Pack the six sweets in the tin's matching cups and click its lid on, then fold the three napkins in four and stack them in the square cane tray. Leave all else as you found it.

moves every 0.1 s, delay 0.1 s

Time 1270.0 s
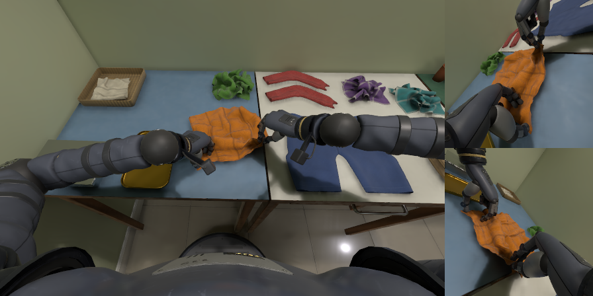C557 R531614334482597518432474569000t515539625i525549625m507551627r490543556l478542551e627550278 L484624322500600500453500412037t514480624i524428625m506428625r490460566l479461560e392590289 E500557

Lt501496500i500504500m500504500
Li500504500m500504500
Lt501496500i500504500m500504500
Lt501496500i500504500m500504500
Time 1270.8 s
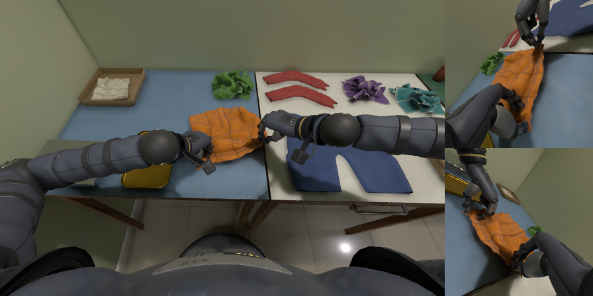C557 R531614334482597518432474569000t515539625i525549625m507551627r490543556l478542551e627550278 L484624322500600500453500412023t514475624i524437625m506438625r490460566l479461560e392590289 E500557

Lt501494500i500504500m500505500
Li500504500m500505500
Lt500494500i500505500m500505500
Lt500493500i500505500m500505500
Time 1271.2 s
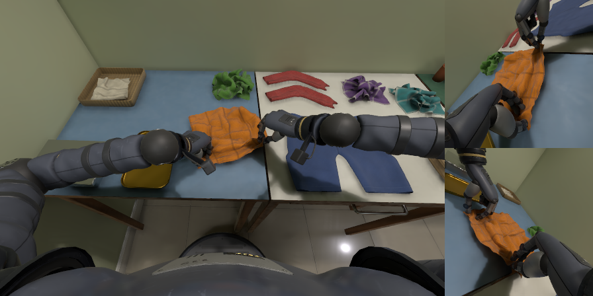C557 R531614334482597518432474569000t515539625i525549625m507551627r490543556l478542551e628550278 L484624322500600500453500412014t515472625i524442625m506444625r490460566l479461560e392590289 E500557

Lt500493500i500505500m500505500
Lt501492499i499505500m500505500
Lt501491499i499506500m500505500
Lt501492499i500506499m500505499
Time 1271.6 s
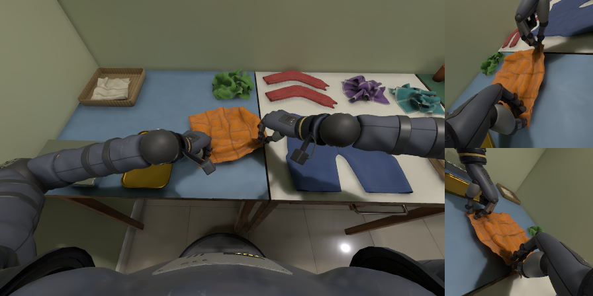C557 R531614334482597518432474569000t515539625i525549625m507551627r490543556l478542551e627550278 L484624322500600500453500412004t515467625i524447626m506449626r490460566l479461560e392590289 E500557

Lt500493500i500506499m500504500
Lt500493500
Lt501493498m499503498
Lt501484494i497507497m499507496r500500498l500500498
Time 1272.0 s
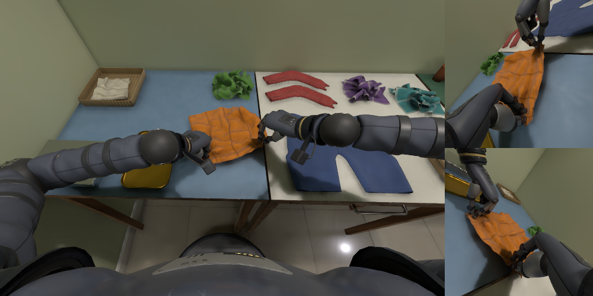C557 R531614334482597518432474569000t515539625i525549625m507551627r490543556l478542551e627550278 L484624322500600500453500412000t515464626i524452625m507452627r490460566l479461560e392590289 E500557

Lt502476491i496510496m498511494r500500497
Lt503474490i496510495m499511494l501500497
Lr500500497
Lr500500497l501500498
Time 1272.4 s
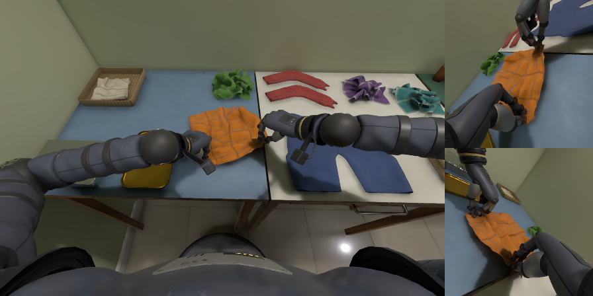C557 R531614334482597518432474569000t515539625i525549625m507551627r490543556l478542551e627550278 L484624322500600500453500412000t515463625i524452625m506452626r490460564l479461557e392590289 E500557

Lr500500497l500500498
Lr500500497l500500498
Lr500500497l500500498
Ll500499498
L499501501r500499497l500499498
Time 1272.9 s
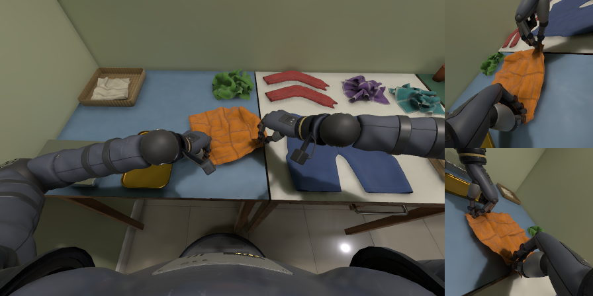C557 R531614334482597518432474569000t515539625i525549625m507551627r490543556l478542551e627550278 L484624322500600500453500412000t515462625i524451625m503453625r490460559l479460553e392590289 E500557

R500499500 L499498501500501500500l500499498
R499497500 L499492501502502499500
R498495500 L499485502503503499500r499499499l500499499
R498493500 L498480505504505498500
